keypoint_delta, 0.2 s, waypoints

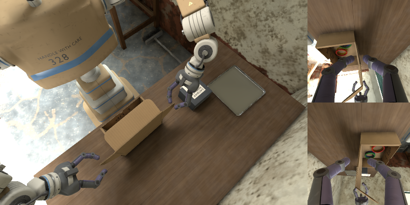R -208 576 -7, 47 83 29, -59 4 81, 38, tips 0 -27 146, 0 27 147. L 62 578 220, -36 83 -42, 65 -11 -76, 17, tips 0 17 146, 0 -17 147. Base. Camera 1585, -3 93 36, 100 3 0

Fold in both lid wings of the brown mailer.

R513522509489502513509500486t500508500i500490500 L491521490488501514511497488t500491500i500510500 B500500500
